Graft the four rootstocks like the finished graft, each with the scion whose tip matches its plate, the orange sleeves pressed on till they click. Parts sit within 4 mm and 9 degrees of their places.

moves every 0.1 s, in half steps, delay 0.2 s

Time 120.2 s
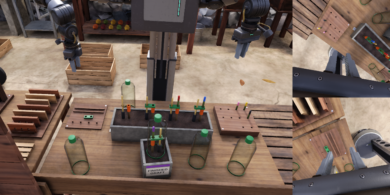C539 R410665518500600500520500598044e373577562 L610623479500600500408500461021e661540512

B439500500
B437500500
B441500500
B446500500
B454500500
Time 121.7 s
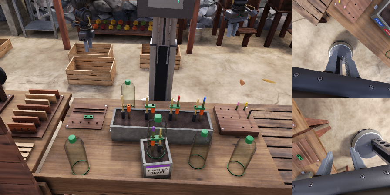C539 R416664568500600500520500598044e379577611 L616622530500600500408500461021e667540561

hold
hold
hold
R500500502
R500504502 L500504502
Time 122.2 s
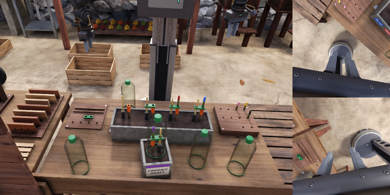C539 R416664568500600500520500598044e379577611 L616622530500600500408500461021e667540561

R500512500e500512500 L500512500e500512500
R500520498e500522500 L500520498e500522502
R500526500e500530500 L500528498e500528502
R500532500e500534500 L500532500e500534500
R500538500e500538500 L500538502e500540500
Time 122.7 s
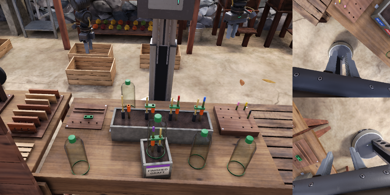C539 R416668568500600500520500598044e379581611 L616626530500600500408500461021e667544561

R500546500e500544500 L500546502e500546500
R500552500e500548500 L500552500e500548498
R500554500e500548498 L500554498e500550496
R500550500e500546498 L500550500e502548498
R500544500e500544500 L500544500e500544500
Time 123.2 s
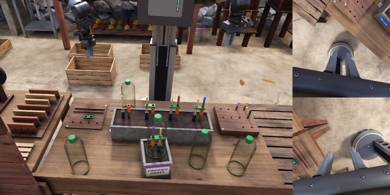C539 R416681568500600500520500598044e379592611 L616639530500600500408500461021e667556561

R500544500e500544500 L500544502e500544500
R500544500e500546500 L500544502e500544500
R500540500e500544502 L500542500e500542500
R500542500e500542500 L500542500e500542500
R500542502e500540500 L500540500e500542500
